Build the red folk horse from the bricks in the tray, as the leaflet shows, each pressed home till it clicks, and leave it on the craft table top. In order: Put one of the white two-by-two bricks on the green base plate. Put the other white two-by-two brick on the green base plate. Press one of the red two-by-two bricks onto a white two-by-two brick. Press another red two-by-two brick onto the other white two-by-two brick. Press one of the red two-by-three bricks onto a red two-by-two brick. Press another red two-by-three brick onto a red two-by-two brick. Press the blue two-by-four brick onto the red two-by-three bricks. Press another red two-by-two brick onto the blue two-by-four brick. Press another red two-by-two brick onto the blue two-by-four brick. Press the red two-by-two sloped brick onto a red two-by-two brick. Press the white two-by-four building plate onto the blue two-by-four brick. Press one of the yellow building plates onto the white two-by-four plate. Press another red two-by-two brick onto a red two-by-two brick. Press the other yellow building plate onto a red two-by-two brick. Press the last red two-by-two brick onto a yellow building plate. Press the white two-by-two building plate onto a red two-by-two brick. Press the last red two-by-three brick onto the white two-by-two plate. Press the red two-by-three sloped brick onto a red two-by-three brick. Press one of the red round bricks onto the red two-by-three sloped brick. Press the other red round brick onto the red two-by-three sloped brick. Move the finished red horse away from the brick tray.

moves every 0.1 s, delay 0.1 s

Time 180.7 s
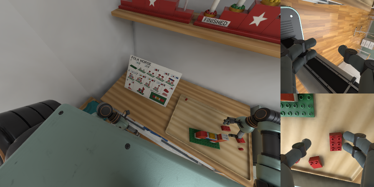C557 R649664287500600500517500599058t500462646i512537647m488537647e609611219 L493649276563568463562427470039t500529646i512472647m488472647e413615232

R510508506
R508506505500499499500
R506504503
R504502502
hold
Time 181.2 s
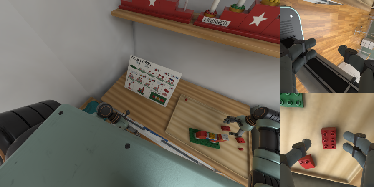C557 R654668290500600500514500599058t500462646i512537647m488537647e609610225 L493649276563568463562427470039t500529646i512472647m488472647e413615231

R500499500
hold
hold
R499508500t500509500i500492500m500492500
R499517500t500512500i500488500m500488500
R499518500500501500500t500512500i500488500m500488500
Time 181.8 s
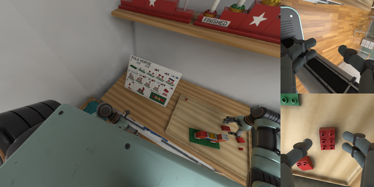C557 R655672290500600500514500599045t500468646i512531647m488531647e608611226 L493649276563568463562427470039t500529646i512472647m488472647e413615232

R499515500t500513500i500488500m500488500
R499508499t500504499i500497499m500497499
Rt500513496i500490497m500491497
Rt500521491i500484494m500484494
R500499499t500526488i500479493m500480493
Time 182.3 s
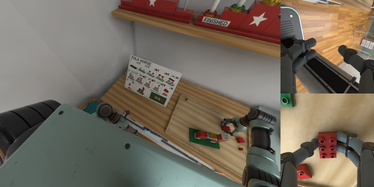C557 R655676290500600500515500599026t500479645i512522646m488522646e607612227 L493649276563568463562427470039t500529646i512472647m488472647e413615232

hold
Rt500524489m500480493
hold
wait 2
R495478497
R490457494
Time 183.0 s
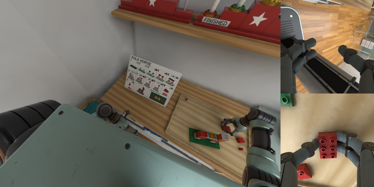C557 R654675290500600500515500599025t500479645i512522646m488522646e608611225 L493649276563568463562427470039t500529646i512472647m488472647e413615232

R484450490500501500500
R478450487500502500500
R473454484500502501500
R469456481500503501500
R466459479500503501500
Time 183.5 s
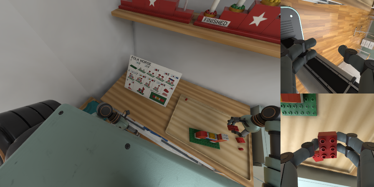C557 R644650284501600501518499598025t500479645i512522646m488522646e615605210 L493649276563568463562427470039t500529646i512472647m488472647e413615232

R464464478500503501500
R466476480499503501500
R471487483
R477496486500502501500
R483503490
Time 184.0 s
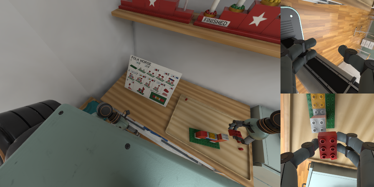C557 R627636274501600500522500597025t500479645i512522646m488522646e622593195 L493649276563568463562427470039t500529646i512472647m488472647e413615232

R490507494
R497509498
R499506500
hold
hold
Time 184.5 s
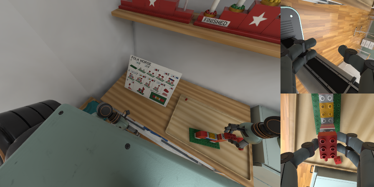C557 R624640272500600500523500597025t500479645i512522646m488522646e620594193 L493649276563568463562427470039t500529646i512472647m488472647e413615232

R499499499
hold
R499501499
R499503500
R499503500501501500500
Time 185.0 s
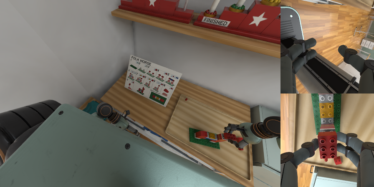C557 R624641272500600500523500597025t500479645i512522646m488522646e620594193 L493649276563568463562427470039t500529646i512472647m488472647e413615232

R499502500
R499502499500500500500
R499503499
hold
hold
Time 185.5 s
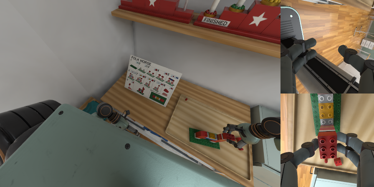C557 R624642272500600501524499597025t500479645i512522646m488522646e620595193 L493649276563568463562427470039t500529646i512472647m488472647e413615232

R499502500
R499504500
R499506500
R499508500
R500508500
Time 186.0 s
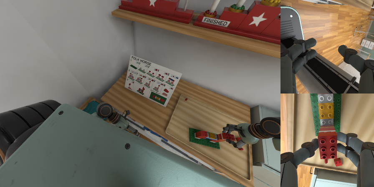C557 R624643272500600501524499597025t500479644i512522646m488522646e619596193 L493649276563568463562427470039t500529646i512472647m488472647e413615232

R499508500
R499509500
hold
hold
R500504499t500513496i500490498m500490498
R500500499t500501500i500500501m500500501
